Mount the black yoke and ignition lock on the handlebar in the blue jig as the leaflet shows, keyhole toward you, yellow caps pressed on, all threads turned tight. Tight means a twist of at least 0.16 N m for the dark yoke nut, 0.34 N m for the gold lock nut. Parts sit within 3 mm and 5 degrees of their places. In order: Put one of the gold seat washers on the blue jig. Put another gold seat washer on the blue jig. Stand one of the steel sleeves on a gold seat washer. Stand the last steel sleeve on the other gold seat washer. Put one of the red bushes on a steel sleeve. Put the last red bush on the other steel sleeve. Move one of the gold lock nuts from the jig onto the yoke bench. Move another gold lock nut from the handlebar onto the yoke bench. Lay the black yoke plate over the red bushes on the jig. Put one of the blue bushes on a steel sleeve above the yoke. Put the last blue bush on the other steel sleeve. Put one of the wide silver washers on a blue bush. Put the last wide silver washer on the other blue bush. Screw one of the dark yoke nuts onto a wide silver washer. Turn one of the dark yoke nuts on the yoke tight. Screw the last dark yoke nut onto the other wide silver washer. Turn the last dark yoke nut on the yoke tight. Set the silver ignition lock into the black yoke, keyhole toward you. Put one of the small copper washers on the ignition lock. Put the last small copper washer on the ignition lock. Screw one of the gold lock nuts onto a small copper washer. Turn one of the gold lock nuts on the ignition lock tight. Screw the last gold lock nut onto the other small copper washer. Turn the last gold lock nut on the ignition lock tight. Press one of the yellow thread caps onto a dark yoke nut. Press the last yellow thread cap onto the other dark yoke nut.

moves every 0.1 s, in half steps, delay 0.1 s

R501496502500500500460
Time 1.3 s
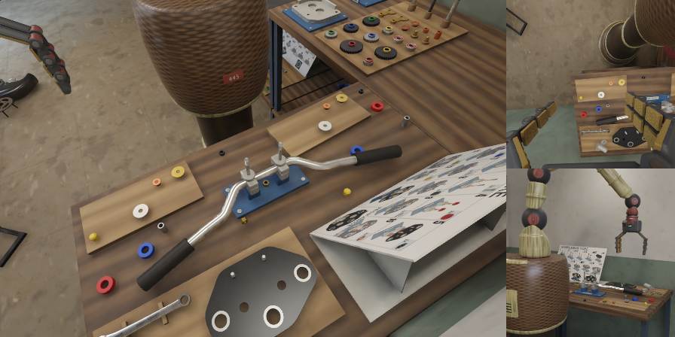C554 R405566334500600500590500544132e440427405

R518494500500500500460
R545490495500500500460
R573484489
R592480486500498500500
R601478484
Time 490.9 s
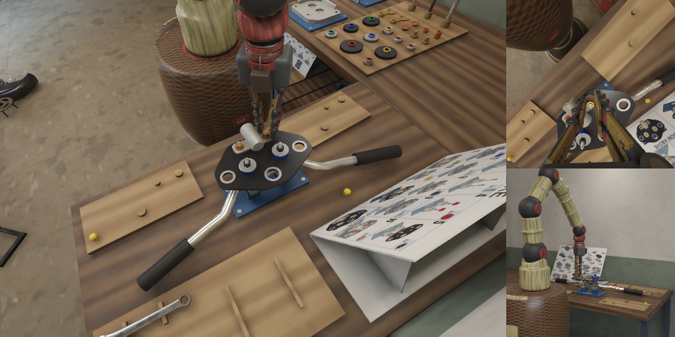C554 R502608357500600500598500478015e473463422

R502498500500542500500
R504496499500576500500
R505496497500596500500
R505496497498600500500
R505496495498598500500
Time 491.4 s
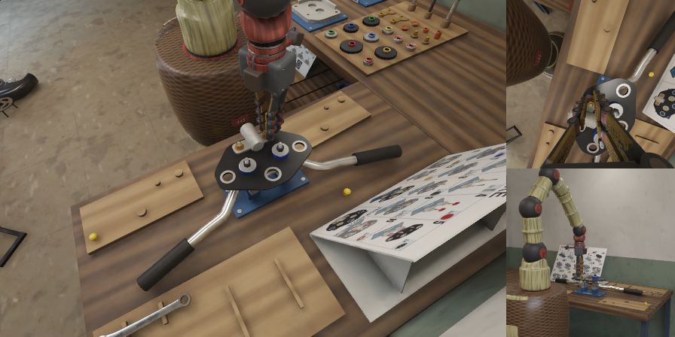C554 R503608356500600501572501431013e474463421

R503496495498592500500
R503496497498560500500
R500496500498524500500
hold
hold
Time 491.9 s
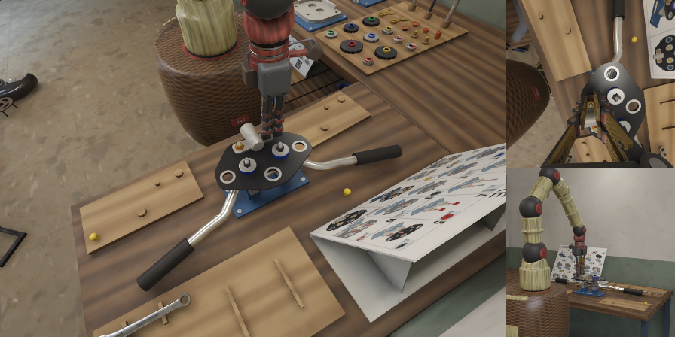C554 R504609356499600500528500404013e474463421

R500496500500500498510
R500496500500498498504
R500496502498496500500
R500496502498488500500
R499496504500456498500
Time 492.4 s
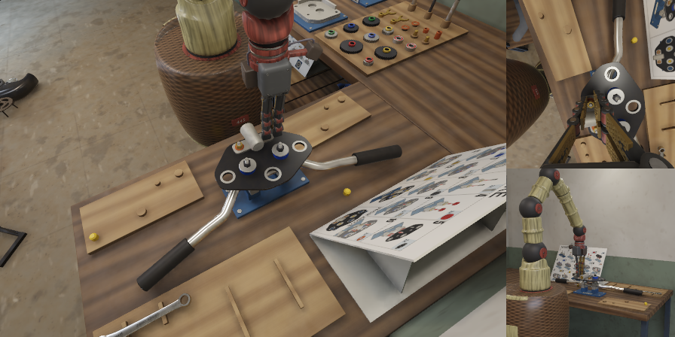C554 R504609356500600500529500404014e474463421

R496498507500424498500
R492498508500406500500
R490498508500400500500
R491496504500400500500
R491498502500408500500
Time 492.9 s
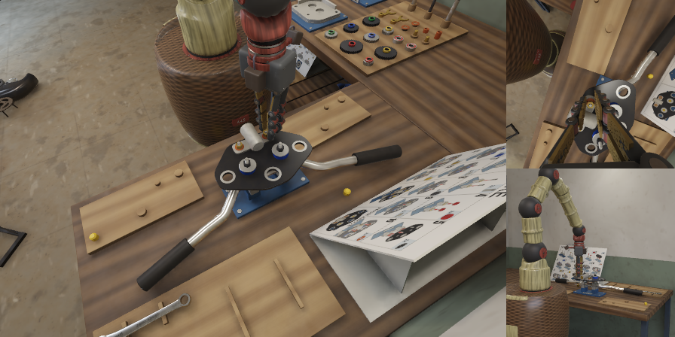C554 R503609357500600500585500447018e474463422

R494498501500442500500
hold
R498496501500496500500
hold
hold
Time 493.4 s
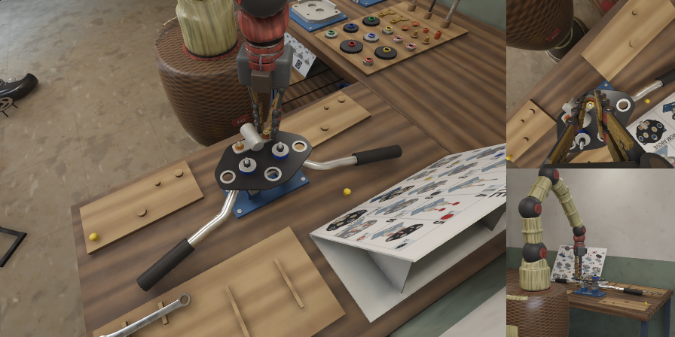C554 R503609357500600500598500480018e473463422

R498498501500502500490
hold
hold
R498496501500502500500
R498496501500504500500
R498496501500512498500
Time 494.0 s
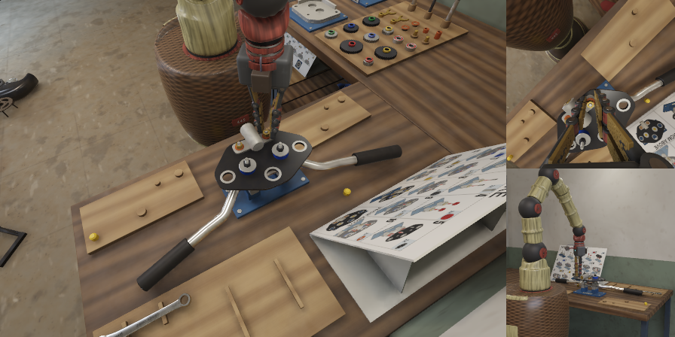C554 R502609357500600500598500478015e473463422

R502496500500542498500
R504496499500576500500
R505496497500594500500
R505496497498600500500
R505496495498600500500
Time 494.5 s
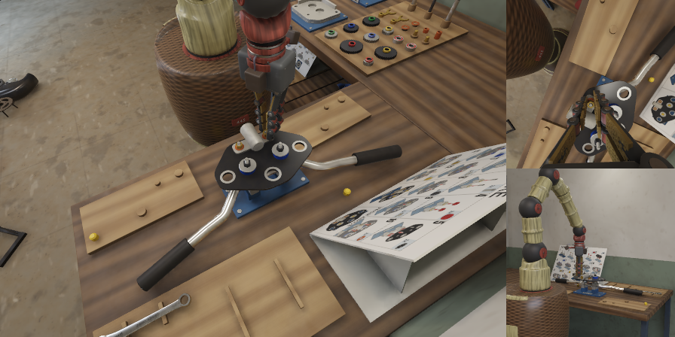C554 R503609357500600500578500438013e474463421

R503496495498592500500
R503496497498560500500
hold
hold
hold
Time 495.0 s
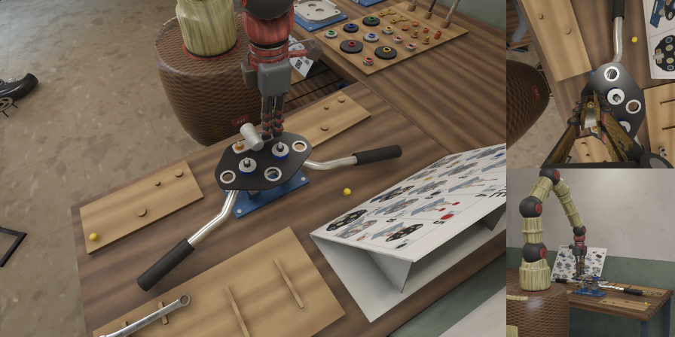C554 R504609356500600500527500404013e474463421

R500498502500500500500
hold
hold
hold
R500496502500498498510
R500496502500498498505
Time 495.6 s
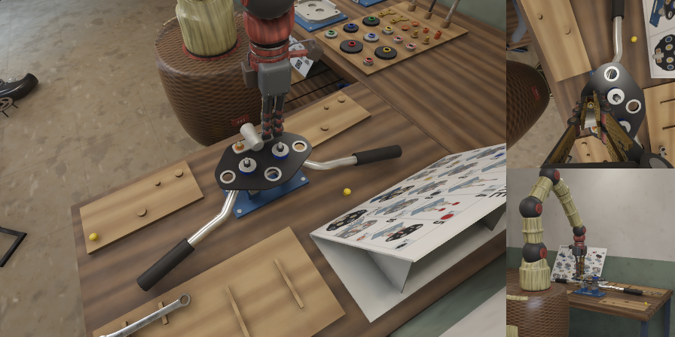C554 R504609356499600500527500404013e475463421

R500496502500496498500
R500496502500488500500
R497498505500456500500
R494498507500424500500
R490498508500406498500
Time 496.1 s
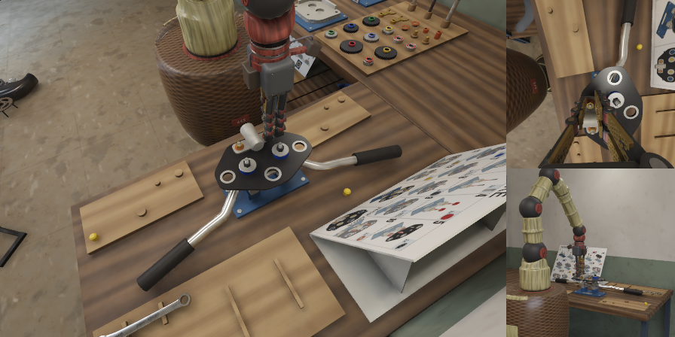C554 R504609356500600500547500412018e474463421

R490496506500400498500
R490498506500400500500
R491498502500408500500
R493498502500442500500
R496496501500478500500
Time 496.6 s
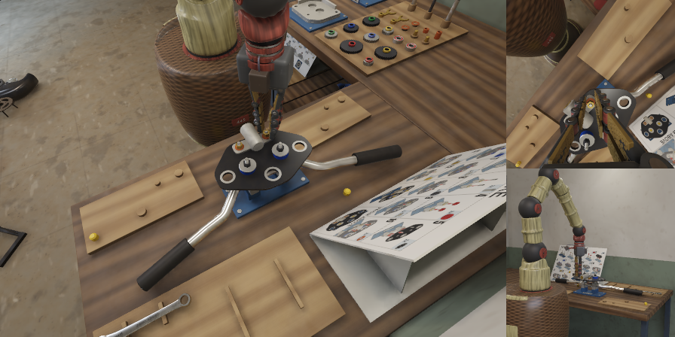C554 R503609357500600500597500475018e473463422

R498496501500496500500
hold
hold
R498498501500502500490
hold
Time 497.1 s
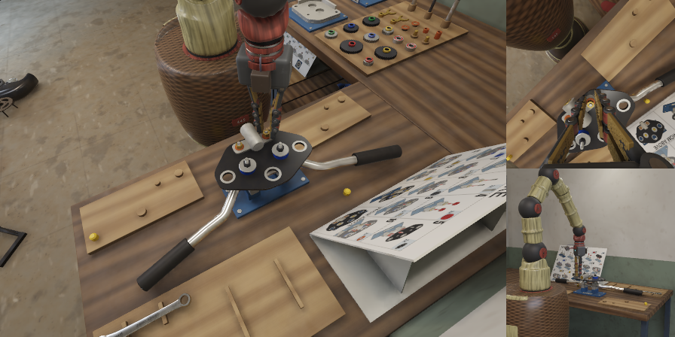C554 R502609357500600500598500479018e473463422

hold
hold
R498496501500504500500
R500496500500512500500
R502496500500542500500
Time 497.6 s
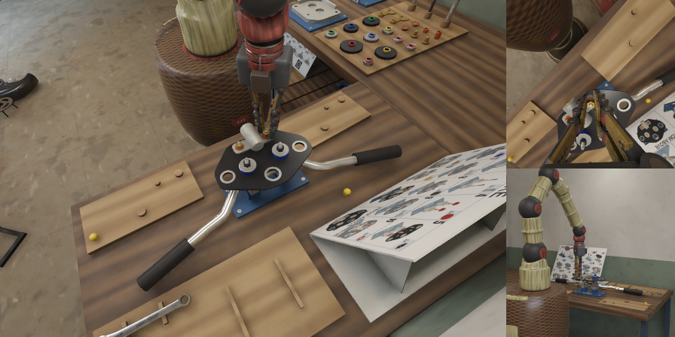C554 R502609357500600500597500477014e473463422

R504496499500576500500
R505496497498596500500
R505496497498600500500
R505496495498598500500
R503496495498592500500
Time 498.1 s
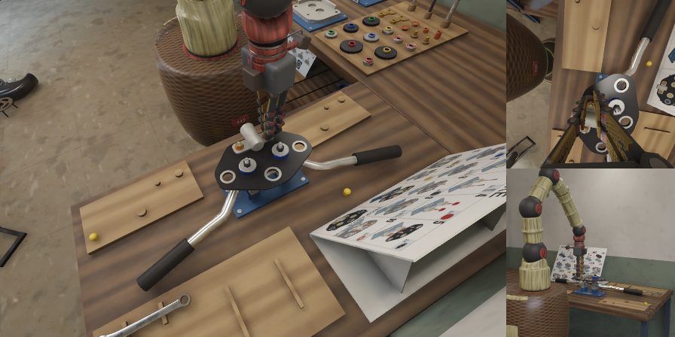C554 R504609356499600500559500419013e474463421

R502496499498560500500
R500496500
R500496502499504498500
hold
hold
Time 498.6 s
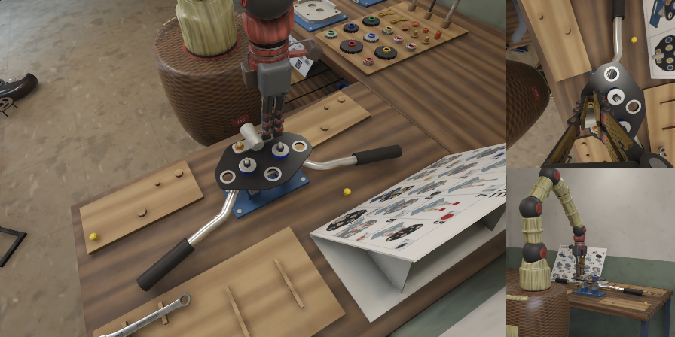C554 R504609356500600500528500404013e474463421

R500496502500500500510
R500496502500498500505
R500496502500496500500
R500496502500488500500
R497498505500456500500
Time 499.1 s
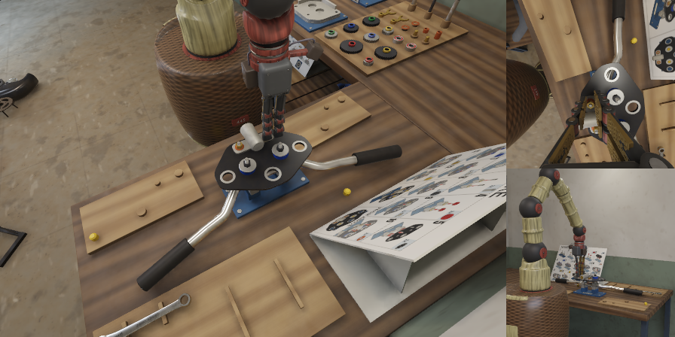C554 R504609356500600500529500404020e474463421

R492498506500424498500
R490498508500406498500
R490496506500402500500
R493498504500400500500
R493498502500408500500
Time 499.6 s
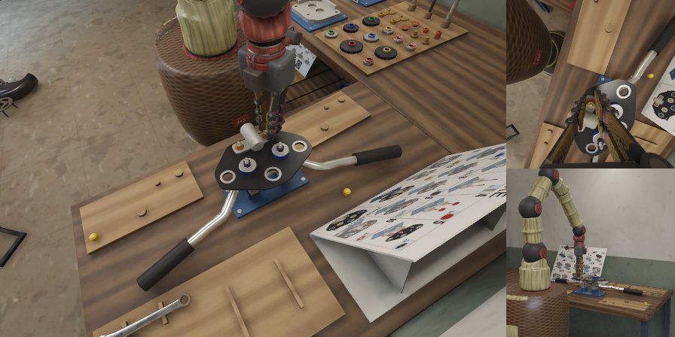C554 R503609357500600500585500447018e474463422

R493498502500442500500
R496496501500476500500
hold
hold
R498498501500502500490
hold
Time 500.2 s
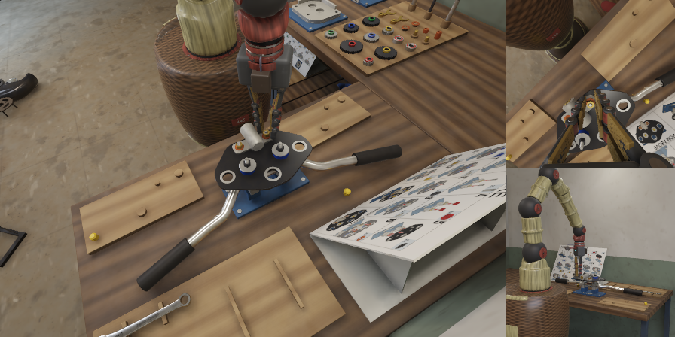C554 R503609357500600500598500480018e473463422

R498496501500502500500
R498496501
R498496501500504500500
R500498502500512500500
R502498500500542500500
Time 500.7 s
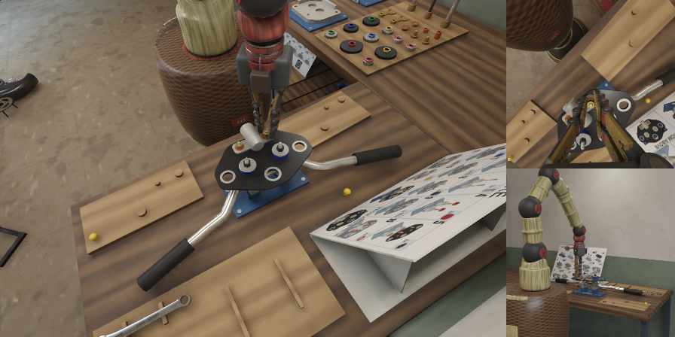C554 R502609357500600500597500478014e473463422

R504498499500574500500
R505498497500594500500
R505498497498600500500
R505498495498600500500
R503498497498592500500
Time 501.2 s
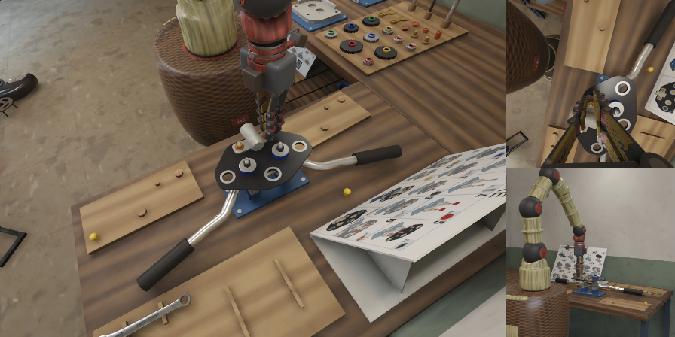C554 R504609356500600500566500425013e474463421

R502496499499560498500
R500496500
hold
R500496502500500500500
hold
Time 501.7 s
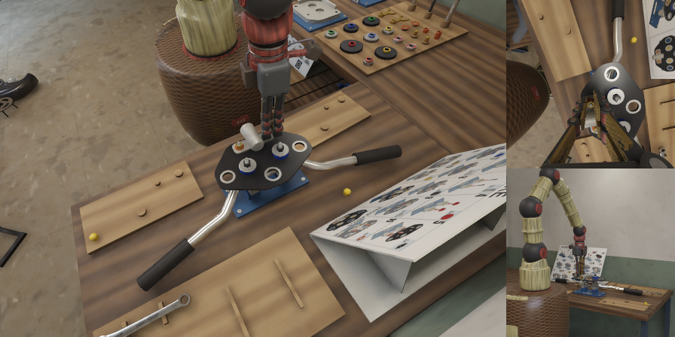C554 R504609356500600500528500404013e474463421

hold
R500498502500500500510
R500498502500498500505
R500496502500496500500
R500496502500488500500
R499498506500456498500
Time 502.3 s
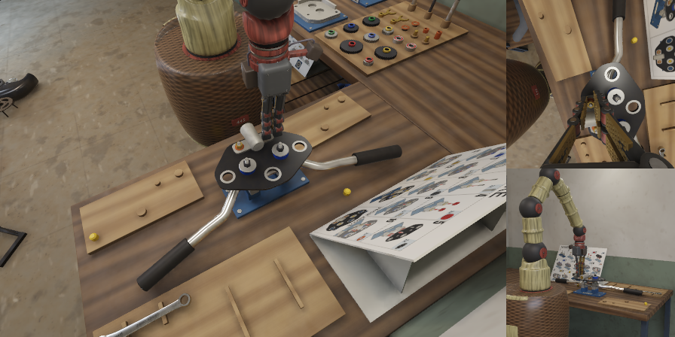C554 R504609356500600500529500404014e474463421

R494498507500424498500
R492498508500406500500
R490496506500400500500
R490498506500400500500
R491498502500408498500
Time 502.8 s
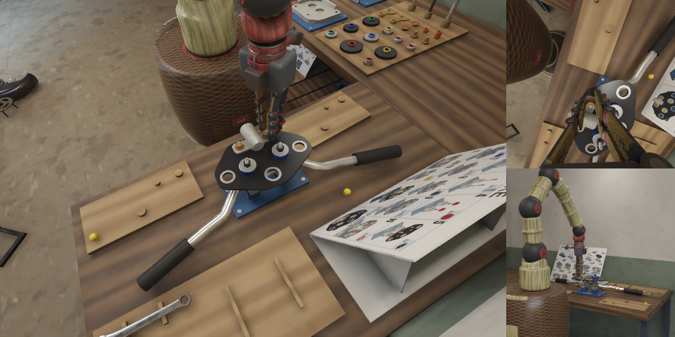C554 R503609357500600500585500447018e474463422

R493498502500442500500
R496496501500478500500
R498496501500496500500
hold
hold
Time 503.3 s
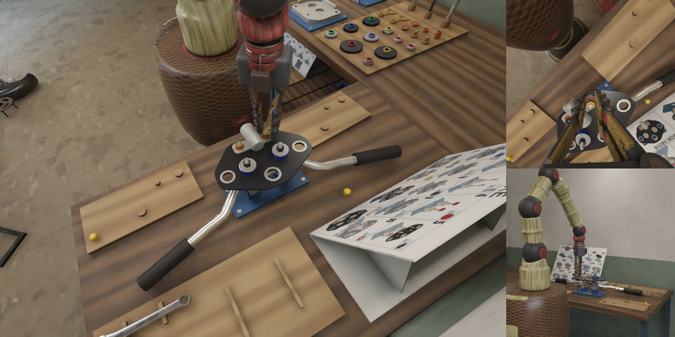C554 R502609357500600500598500480018e473463422

R498498501500502500490
hold
hold
hold
R498496500500504500500
R500496500500512500500
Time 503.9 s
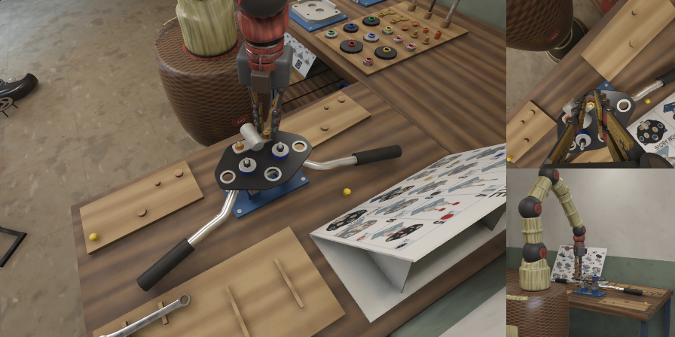C554 R502609357500600500598500479015e473463422

R502496500500542500500
R504496499498576500500
R505496497498596500500
R505496497498600500500
R503496495500598500500
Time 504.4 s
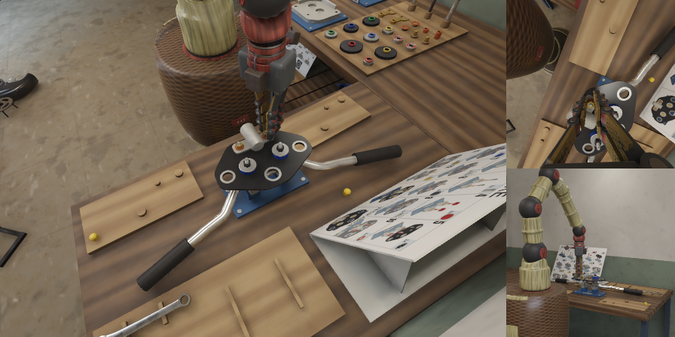C554 R503609357500600500578500437013e474463422

R503496495498592500500
R500496498498560500500
R500496500
hold
hold
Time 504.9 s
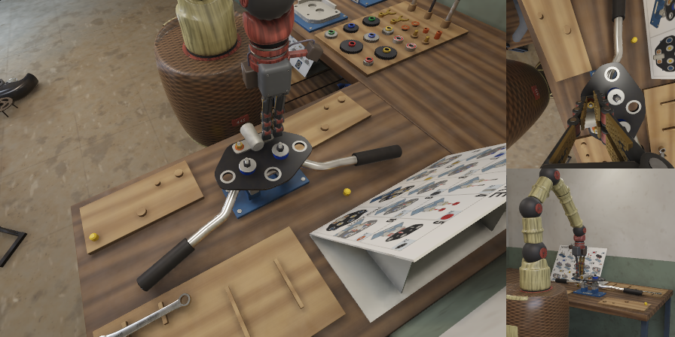C554 R504609356500600500528500404013e474464421

R500496502500500498510
R500496502500500498505
R500496502500496500500
R500496502498488500500
R497496505500456500500
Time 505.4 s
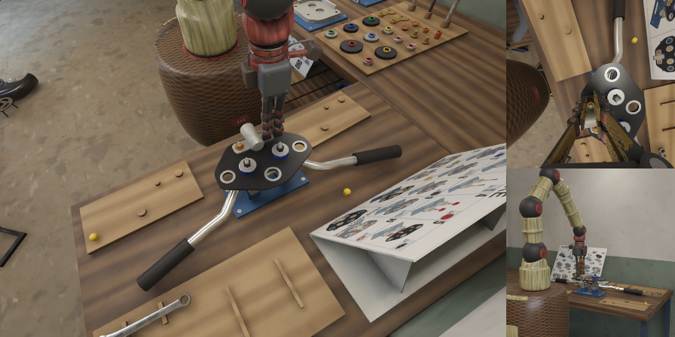C554 R504609356500600500529500404015e474464420

R494498509500424500500
R492498508500406498500
R490498506500402498500
R491498504500400500500
R491498502500408500500
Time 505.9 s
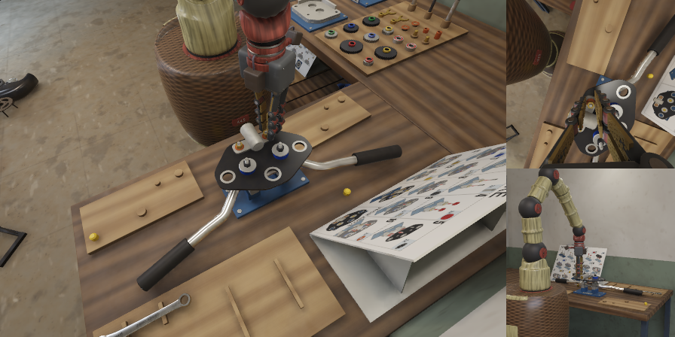C554 R503609357500600500585500447018e474463422

R493496502500440500500
R496496501
hold
hold
R498498501500502500490
hold
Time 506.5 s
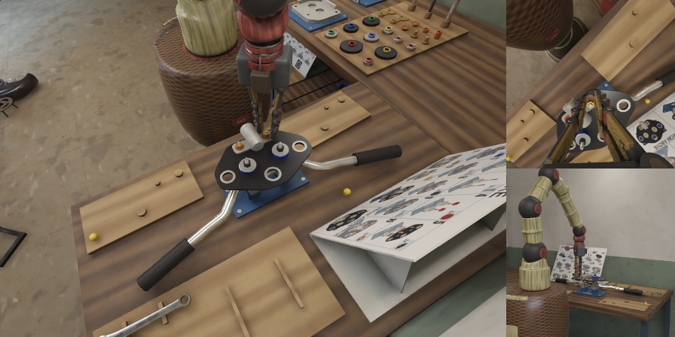C554 R502609357500600500598500479018e473463422

hold
hold
R498496501500504500500
R500496500500512500500
R502496500500542500500
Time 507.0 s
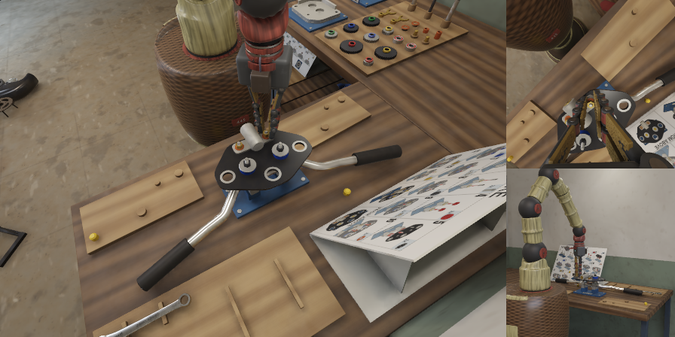C554 R502609357500600500597500478014e473463422

R504496499500576500500
R505496497500594500500
R505496497498600500500
R503496495498600500500
R503496495498592500500
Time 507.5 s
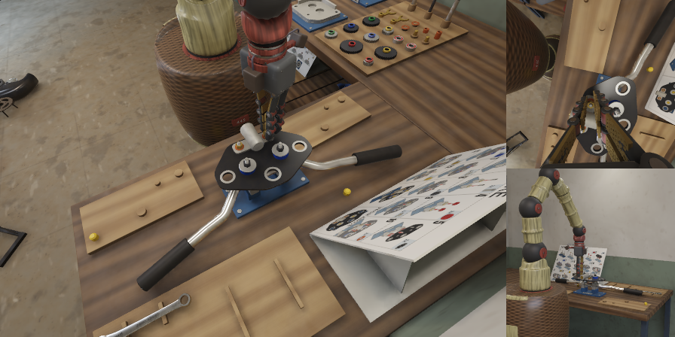C554 R504609356500600500566500425013e474463421

R500496498500558500500
R500496500498524500500
hold
hold
R500496502500500498510
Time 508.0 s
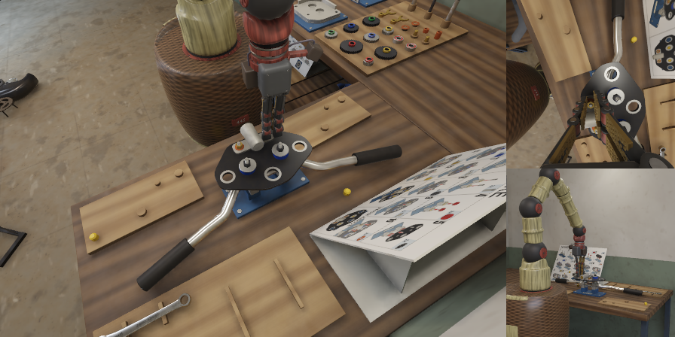C554 R504609356500600500527500404013e474464421

R500496502500498498505
R500496502500496500500
R500496502500488500500
R497496505500456500500
R494498507500422498500
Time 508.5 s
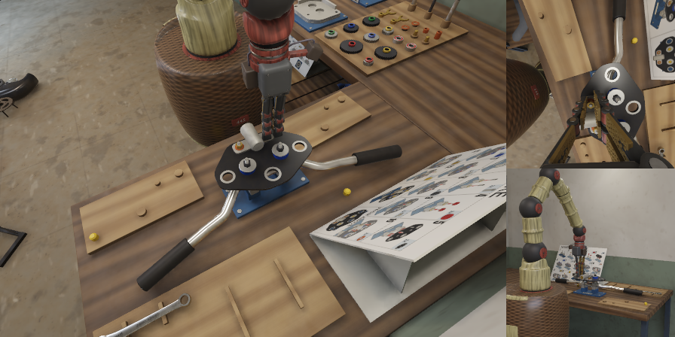C554 R504609356500600500531500405016e474463421

R492498508500404498500
R490498506500402500500
R491496504500402500500
R491498504500408500500
R493498502500440500500
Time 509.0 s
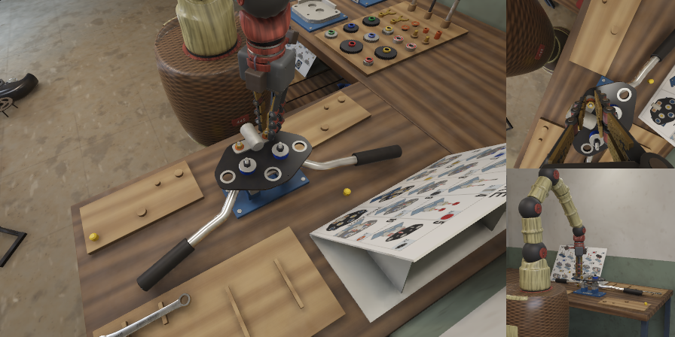C554 R503609357500600500589500454018e474463422

hold
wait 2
R498496501500500500490
hold
R498496501500502500500
hold
